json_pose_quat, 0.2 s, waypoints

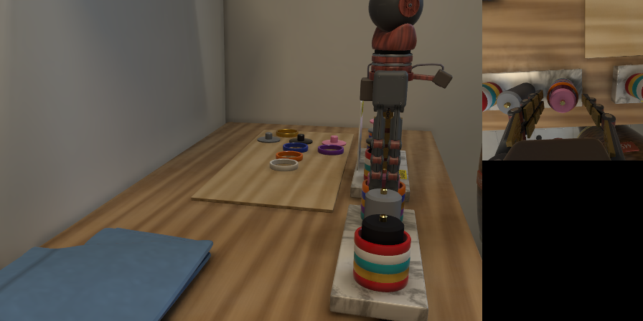R 412 176 112, 0 0 -100, -10 -99 0, 84. Base. Camera 505 1030 372, 17 -95 -27, -98 -18 -1
{"arm": {"position": [0.412, 0.176, 0.112], "rotation": [0.001, -0.999, 0.050, 0.001], "gripper": 0.084}, "base": [0.000, 0.000, 0.000]}

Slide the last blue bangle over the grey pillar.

{"arm": {"position": [0.413, 0.172, 0.144]}}
